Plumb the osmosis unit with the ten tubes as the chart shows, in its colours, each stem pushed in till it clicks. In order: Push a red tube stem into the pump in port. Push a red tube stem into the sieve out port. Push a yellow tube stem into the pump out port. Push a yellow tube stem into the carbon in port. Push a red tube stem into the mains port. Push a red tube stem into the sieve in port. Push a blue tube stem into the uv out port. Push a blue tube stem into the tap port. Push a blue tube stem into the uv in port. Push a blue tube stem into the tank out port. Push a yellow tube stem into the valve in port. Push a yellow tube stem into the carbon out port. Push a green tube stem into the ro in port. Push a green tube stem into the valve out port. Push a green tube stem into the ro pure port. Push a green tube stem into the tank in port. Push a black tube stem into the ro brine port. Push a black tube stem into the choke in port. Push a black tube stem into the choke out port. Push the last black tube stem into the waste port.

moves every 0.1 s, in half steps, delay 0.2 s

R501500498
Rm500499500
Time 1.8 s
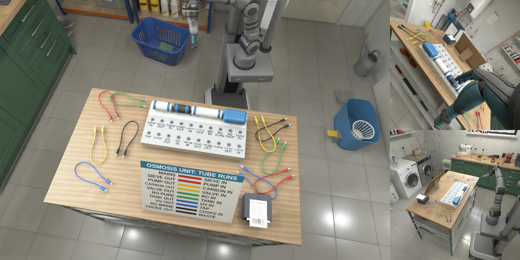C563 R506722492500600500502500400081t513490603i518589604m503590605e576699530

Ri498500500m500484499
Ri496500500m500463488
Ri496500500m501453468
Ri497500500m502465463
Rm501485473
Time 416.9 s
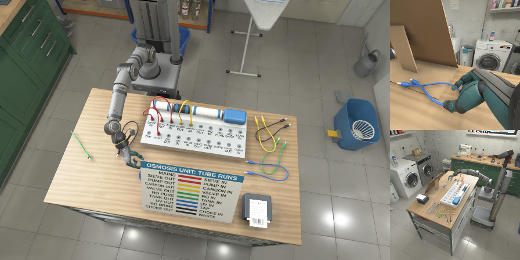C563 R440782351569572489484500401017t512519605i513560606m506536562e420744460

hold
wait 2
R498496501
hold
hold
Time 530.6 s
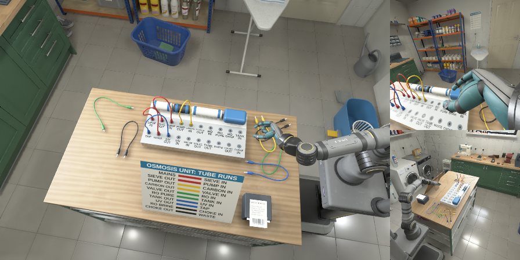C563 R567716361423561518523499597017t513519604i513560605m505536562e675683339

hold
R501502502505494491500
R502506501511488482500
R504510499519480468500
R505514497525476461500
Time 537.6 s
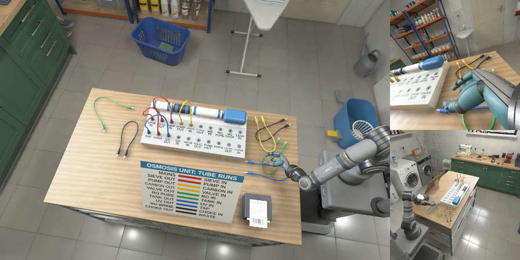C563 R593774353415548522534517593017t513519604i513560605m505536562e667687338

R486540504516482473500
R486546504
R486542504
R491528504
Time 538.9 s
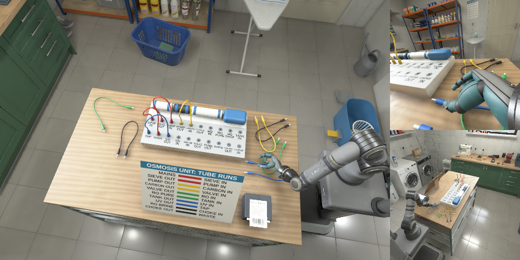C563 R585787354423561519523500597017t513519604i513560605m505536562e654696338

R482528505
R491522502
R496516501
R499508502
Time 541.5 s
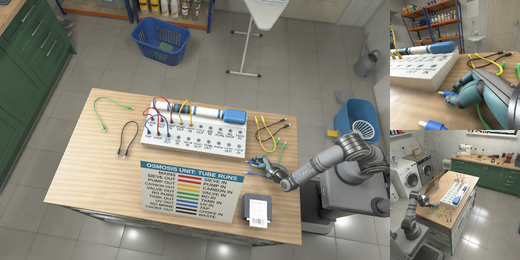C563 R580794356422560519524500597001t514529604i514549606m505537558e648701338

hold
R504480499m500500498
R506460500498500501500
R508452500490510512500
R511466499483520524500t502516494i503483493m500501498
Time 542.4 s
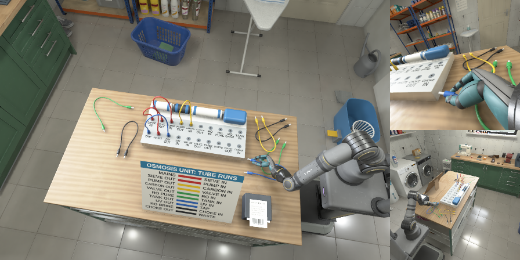C563 R582787355416548524537519591003t513529605i513550606m505538553e652697338

R503500497468540545500
R503498497468538545500
R503498497470540546500
R503496497470540546500
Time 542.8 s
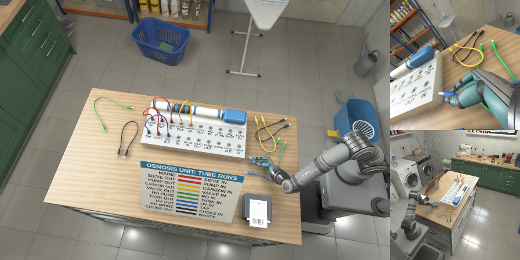C563 R582786355412530537548547574003t513528605i513550606m505538553e651699338

R501494496470540546500
R499492498470540546500
R499490498470540546500
R497488497472542546500
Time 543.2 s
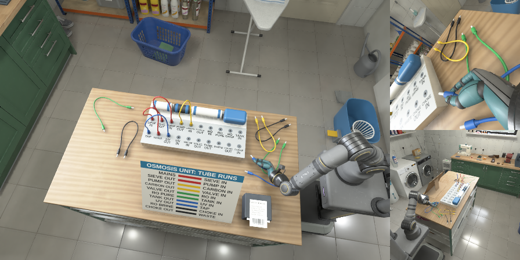C563 R582785355417514555546572552003t513528605i513550606m505538553e650700337

R497486495472542546500
R495484495472542546500
R495482495474540547500
R495480496474540547500
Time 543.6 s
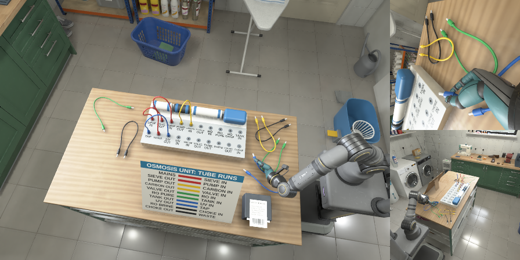C563 R582782354432503573533590527003t513528605i513550606m505538553e649700337

R493478496474540547500
R493478496474542549500
R491474495476542549500t500512496i502487495
R492474498476542547500e503498505
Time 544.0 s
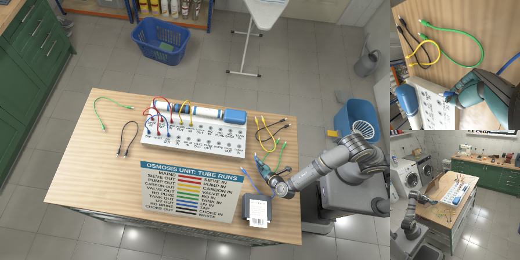C563 R582778354452499588509599506003t513528605i513550606m505538553e650700336

R490470497476540547500
R490470497476540547500
R490468497476540549500
R490466497476540549500
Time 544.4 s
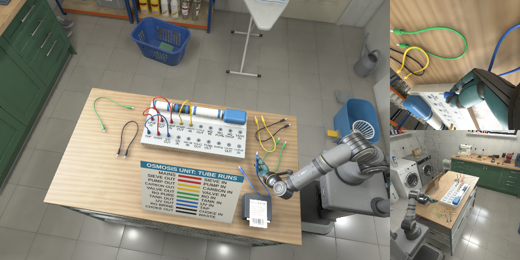C563 R581774353475502597480598493003t512528605i513549606m505538553e651699337

R488462497476540549500
R488460497478540550500
R488460499478540550500
R488458499478540550500
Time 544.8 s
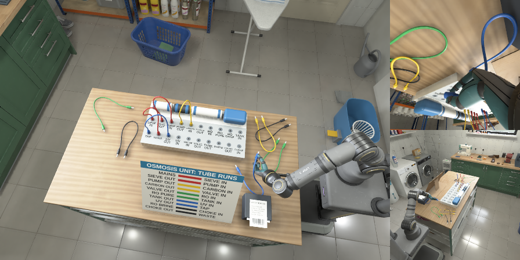C563 R580768352498512599449585488003t511528605i513549606m505538553e653697337

R488454499478540550500
R488454497478540550500
R488452497478538550500
R488450499477538552500
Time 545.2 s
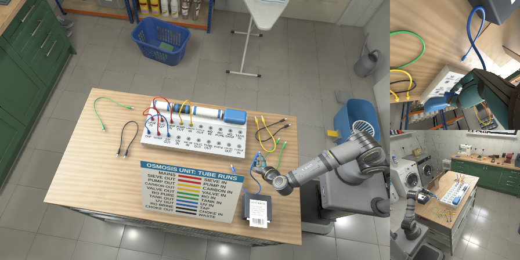C563 R579761352516528595424564494003t511528605i513549606m505538553e655695337

R488448499477538552500
R487446501477538552500
R488446499477536552500
R489442501477536552500
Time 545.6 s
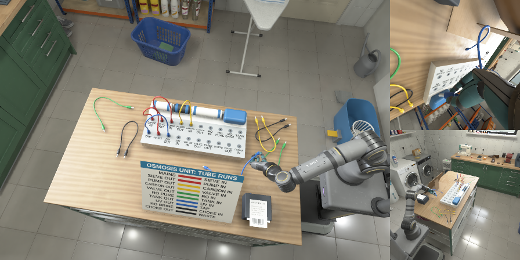C563 R577753351526548584408538507003t511528604i513549606m505538553e658693336

R489440501477536552500
R489438503475536553500
R487438502475534553500
R486436504476532554500
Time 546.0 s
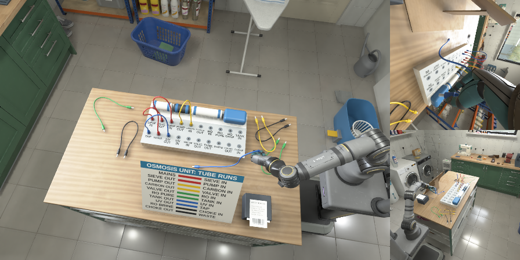C563 R575743350525567570404509525003t511528604i513549606m505538553e662690337

R488436507476532554500
R487434511476532554500
R485434515474532555500
R484434520474530555500
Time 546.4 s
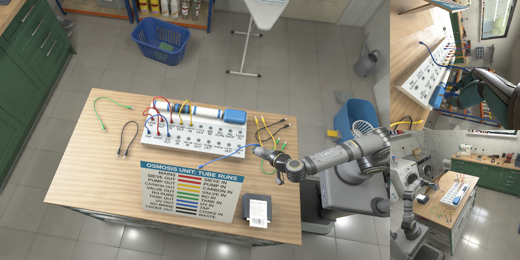C563 R572732350512583555412484544003t511528604i513549606m505538553e666687337

R484434529472528554500
R483436537472528554500
R484438543472528554500
R485438546472526556500t503513496i502486495
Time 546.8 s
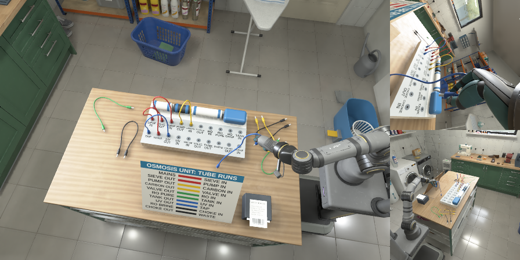C563 R568721354492592539430467563003t511528604i513549606m505538553e669686338

R489434545472524556500t503516495i503484494
R495430540470524556500t503518494i503482493
R498424535470522556500t504520492i504480491
R501420532470522556500t504522491i504478490
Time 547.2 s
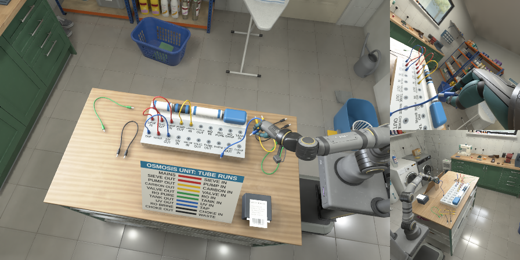C563 R565710361465590526455460580002t511529604i513549606m505538553e673684340

R504418530470520556500t504524490i505476488
R504418528468520555500
R505416526465518557500
R504420524466516553500
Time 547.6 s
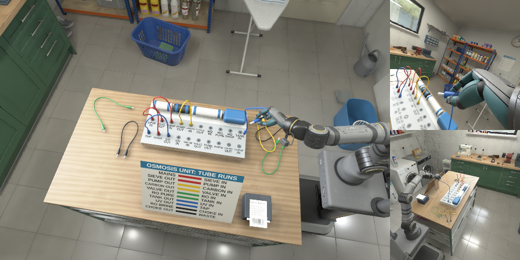C563 R565695366439578515479465591002t511529604i513549606m505538552e678682340

R503442518477510537500
hold
R499492504
Rt504518494i503482493
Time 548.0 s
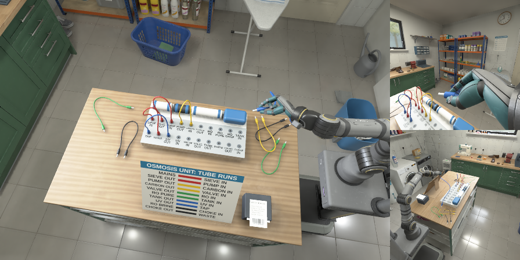C563 R565684369423563509493477597002t511529604i513549606m505538552e681681341

Rt503512496i502488496
hold
R501484504493502510500
R502454513482508528500
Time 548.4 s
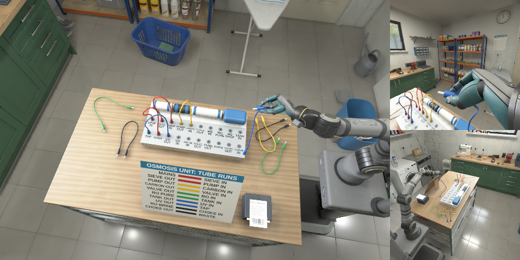C563 R565683368422562509493477597003t512528605i513549606m505538552e681681341

R505430518472510542500
R505424518471510544500
R504436516475506537500t501514495i503485494
R502450513480506528500t501516494i503482493
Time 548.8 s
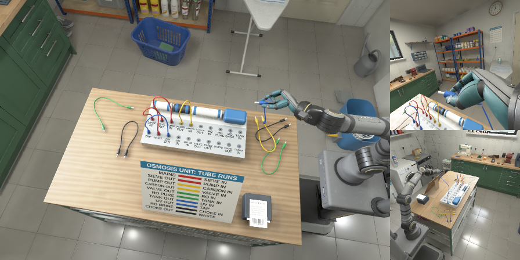C563 R565673371412547506501490599003t512529605i513550606m505538552e682681341

R501468511486504519500t501519493i503480492
R500482506493502510500t502521492i504479491
Rt503523491i505477489
Rt503517494i502483493
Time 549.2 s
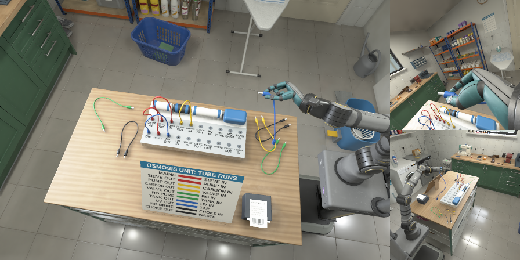C563 R565666372406535504505500600002t511529604i514549606m505538552e682681341

Rt502512497i502488496
hold
hold
hold
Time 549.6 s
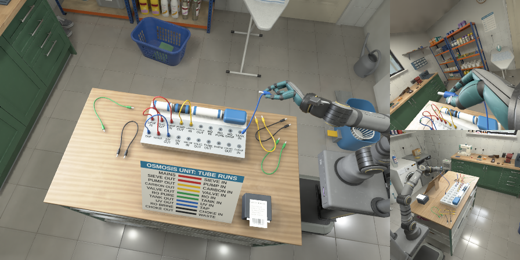C563 R565666372406535504505500600003t511528605i513549606m505538552e682681341

R498502499
hold
hold
hold
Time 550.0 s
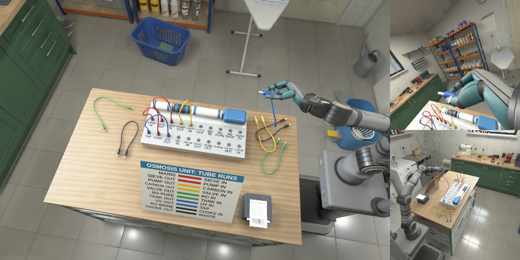C563 R565666372406535504505500600003t511528605i513549606m505538552e682681341

hold
hold
hold
hold
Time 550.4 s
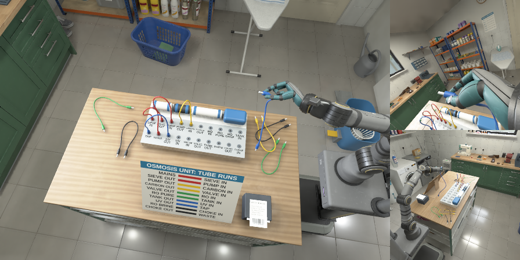C563 R565666372406535504505500600003t511528605i513549606m505538552e682681341

hold
hold
hold
hold
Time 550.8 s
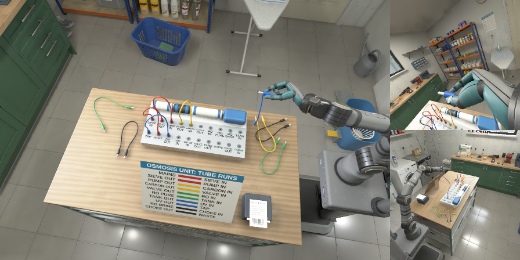C563 R565666372406535504505500600003t511528605i513549606m505538552e682681341

hold
hold
hold
hold
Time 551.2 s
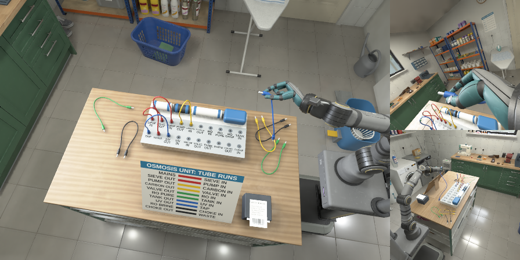C563 R565666372406535504505500600003t511528605i513549606m505538552e682681341

hold
hold
hold
hold
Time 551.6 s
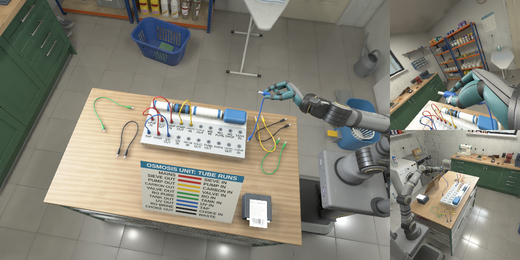C563 R565666372406535504505500600003t511528605i513549606m505538552e682681341

hold
hold
hold
hold
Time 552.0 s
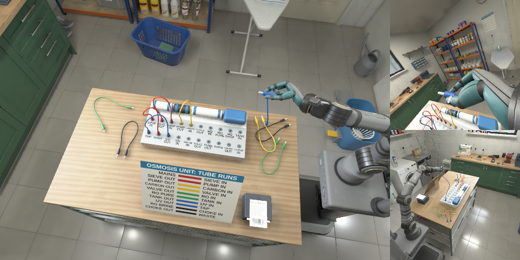C563 R565666372406535504505500600003t511528605i513549606m505538552e682681341

hold
hold
hold
hold
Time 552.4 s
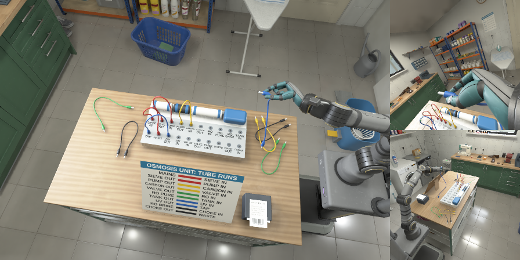C563 R565666372406535504505500600003t511528605i513549606m505538552e682681341

hold
hold
hold
hold
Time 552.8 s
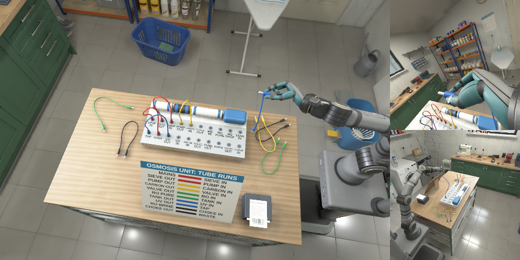C563 R565666372406535504505500600003t511528605i513549606m505538552e682681341

hold
hold
hold
hold
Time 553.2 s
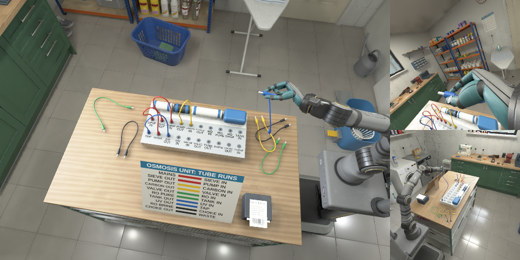C563 R565666372406535504505500600003t511528605i513549606m505538552e682681341

hold
hold
hold
hold
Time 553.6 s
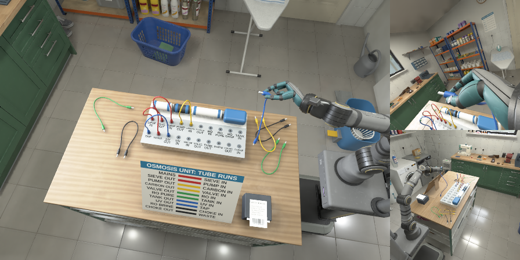C563 R565666372406535504505500600003t511528605i513549606m505538552e682681341

hold
Rt500512496 B497498500
B488492500
B475483500
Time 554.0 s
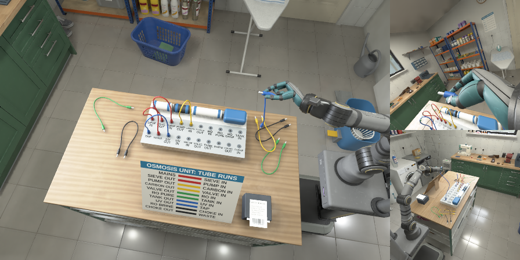C563 R565666372406535504505500600003t511528605i513549606m505538552e682681342

B462475500
B454470500
B453469500
B458472500
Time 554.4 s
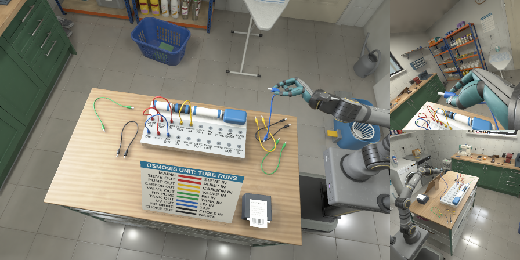C563 R580666379406535504505500600003t510528605i513549606m505538552e696681348

B469479500
B483489500
Rt502512496 B495495502
B500495505
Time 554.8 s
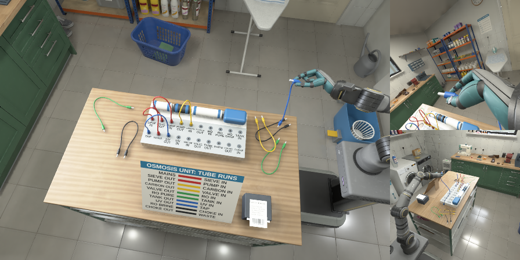C563 R595665386406534504505500600003t510528605i513549606m505538552e710681355

B500490510
B499484515
B499478521
B499472526
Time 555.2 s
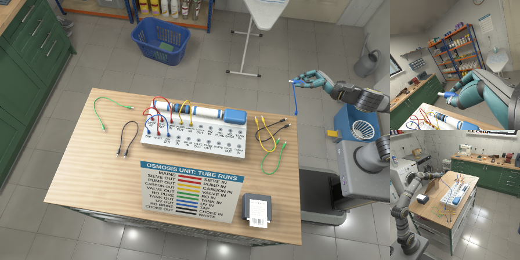C563 R594666385406535502502500600003t510528605i513549606m505538552e711681357

B499467530
B498462535
B498458540
B499453544
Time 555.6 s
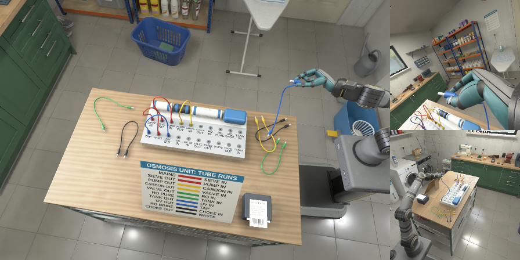C563 R594666385406535495494500600003t510528605i513549606m505538552e713681367

B499448548
B499444552
Rt503512496 B499440556
B499437560
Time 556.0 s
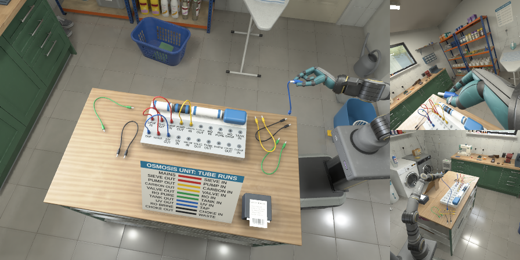C563 R594666385408535482481500598003t510528605i513549606m505538552e714681383

B499433563
B499430566
B500427568
B500425571
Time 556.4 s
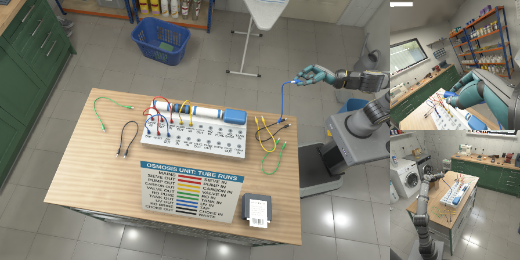C563 R594666386412535467465500594003t511528604i513549606m505538552e713681404

B500423573
B500421574
B500419575
B500418576
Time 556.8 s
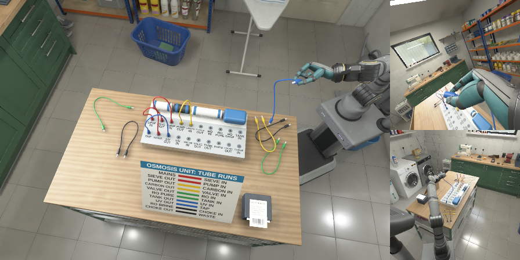C563 R594666386420535450447500585003t511528604i513549606m505538552e707681427

B500418577
B500418577
B500418577
B500418577
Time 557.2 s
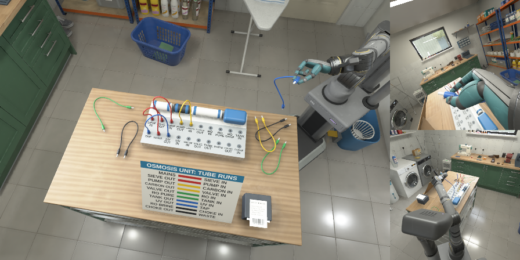C563 R594666387433535435430500572003t511528604i513549606m505538552e695681451

B500419576
B500420574
B500422573
B500424571
